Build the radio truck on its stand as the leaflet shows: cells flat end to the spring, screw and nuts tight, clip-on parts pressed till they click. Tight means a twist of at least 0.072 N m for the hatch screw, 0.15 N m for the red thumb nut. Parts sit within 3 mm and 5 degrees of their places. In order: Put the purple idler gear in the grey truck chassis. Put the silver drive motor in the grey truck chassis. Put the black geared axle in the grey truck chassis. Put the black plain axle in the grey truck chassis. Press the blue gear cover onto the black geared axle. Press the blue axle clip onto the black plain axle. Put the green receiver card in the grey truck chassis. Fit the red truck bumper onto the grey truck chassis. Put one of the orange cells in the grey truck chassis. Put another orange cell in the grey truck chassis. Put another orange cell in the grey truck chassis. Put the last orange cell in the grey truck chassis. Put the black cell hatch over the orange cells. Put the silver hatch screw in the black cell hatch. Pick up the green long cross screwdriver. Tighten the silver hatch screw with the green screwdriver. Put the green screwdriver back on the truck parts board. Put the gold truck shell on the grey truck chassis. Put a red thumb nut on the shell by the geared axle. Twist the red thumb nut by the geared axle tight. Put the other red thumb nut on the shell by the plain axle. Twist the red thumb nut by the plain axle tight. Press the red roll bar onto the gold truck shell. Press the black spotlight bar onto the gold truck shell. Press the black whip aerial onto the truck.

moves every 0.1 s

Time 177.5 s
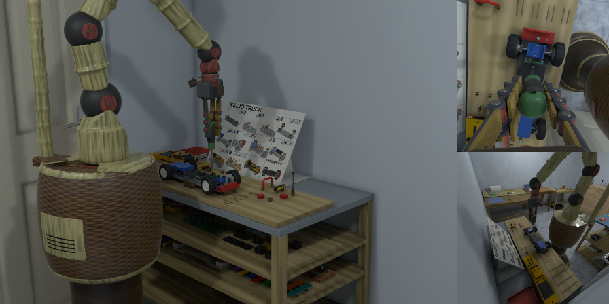C514 R484617785500600500452500412031e418479741

R500499500500438500500
R499499499500439500500
R498498499500439500500
R499498499500438500500
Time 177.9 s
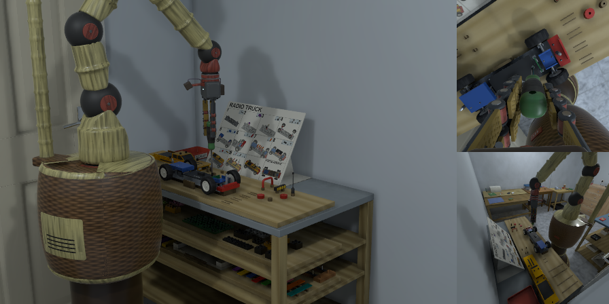C514 R484617785500600500537500407031e418479741

R499498500500438500500
R499499500500438500500
R499498499500438500500
R499498499500438500500
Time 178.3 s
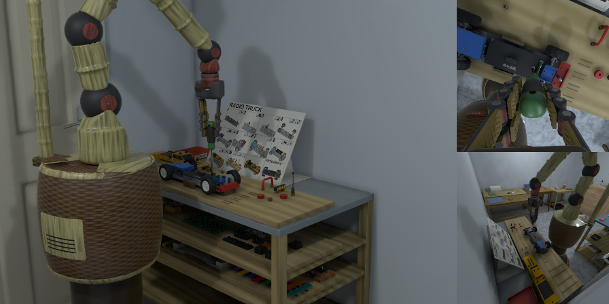C514 R484617786500600500596500471031e418479741

R499498499500439500500
R499499499500439500500
R499499499500438500500
R499498499500438500500
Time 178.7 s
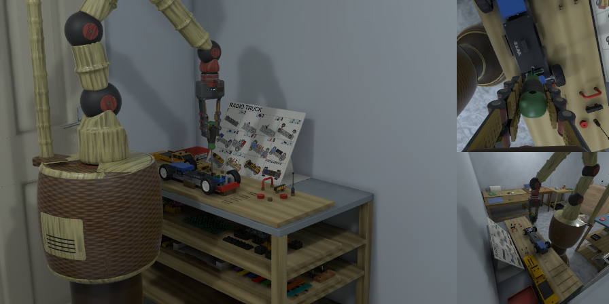C514 R484617786500600500584500555031e418479741

R499498499500438500500
R499498499500438500500
R499499499500439500500
R499499499500443500500
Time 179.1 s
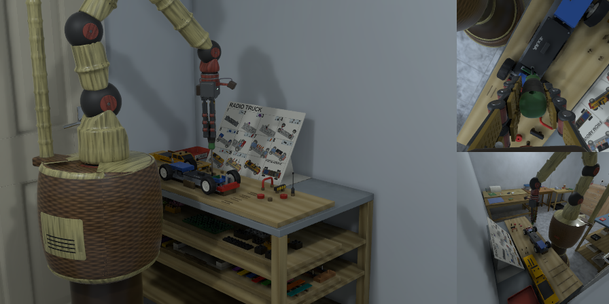C514 R484617785500600500511500599031e418479741

R499501499500463500500
R499503499500485500500
R499503499
hold
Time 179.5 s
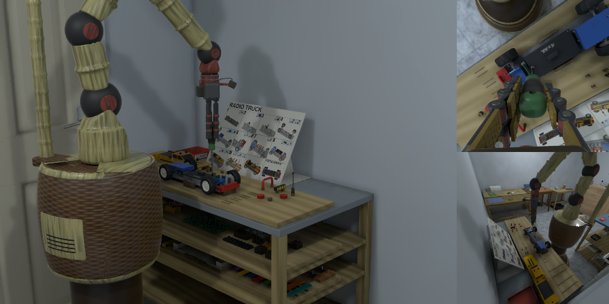C514 R484618785500600500478500597031e419479742

hold
R499502499500525500500
R500501500500550500500
R500501500500562500500
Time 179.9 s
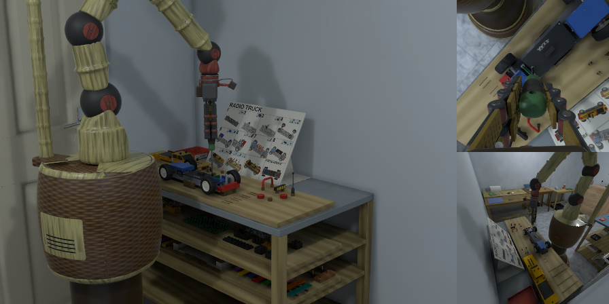C514 R484618786500600500511500599031e419479742

R500501499500563500500
R499501499501563500500
R499501499501563500500
R499501499500563500500
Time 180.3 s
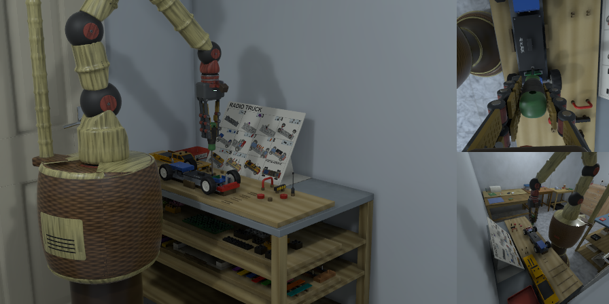C514 R484618786500600500577500564031e419479742

R499501499500563500500
R499501499500564500500
R499501499501564500500
R499501499501563500500
